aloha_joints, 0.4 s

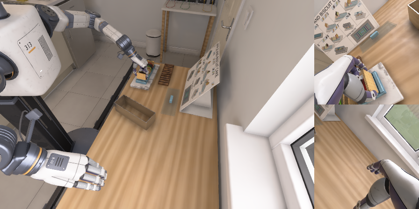R joints 16 135 -43 134 86 -14 36, 369 -432 250, 0 0 -100, 100 0 0, 96, tips 15 -12 123, 21 106 124, 4 106 125, -13 107 122, -28 104 102. L joints 46 64 -65 116 45 -54 39, 511 250 82, 0 0 -100, -95 31 0, 38, tips 16 -11 125, 15 -82 125, 6 -45 62, -10 -43 56, -22 -42 51. Torso joints 664. Base. Camera 562 -599 732, 5 67 -74, 100 -4 3
[0.804, 1.124, -1.132, 2.028, 0.781, -0.935, 0.685, 0.39, 0.016, -0.011, 0.125, 0.015, -0.082, 0.125, 0.006, -0.045, 0.062, -0.010, -0.043, 0.056, -0.022, -0.042, 0.051, 0.280, 2.357, -0.754, 2.336, 1.502, -0.239, 0.630, 1.00, 0.015, -0.012, 0.123, 0.021, 0.106, 0.124, 0.004, 0.106, 0.125, -0.013, 0.107, 0.122, -0.028, 0.104, 0.102, 0.664, 0.000, 0.000, 0.000]

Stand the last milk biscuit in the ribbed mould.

[0.781, 1.112, -1.139, 2.005, 0.754, -0.910, 0.688, 0.24, 0.017, -0.024, 0.123, 0.016, -0.070, 0.124, 0.007, -0.045, 0.063, -0.010, -0.043, 0.056, -0.021, -0.042, 0.051, 0.281, 2.357, -0.755, 2.336, 1.502, -0.239, 0.629, 1.00, 0.015, -0.012, 0.123, 0.021, 0.106, 0.124, 0.004, 0.106, 0.125, -0.013, 0.107, 0.122, -0.028, 0.104, 0.102, 0.664, 0.000, 0.000, 0.000]
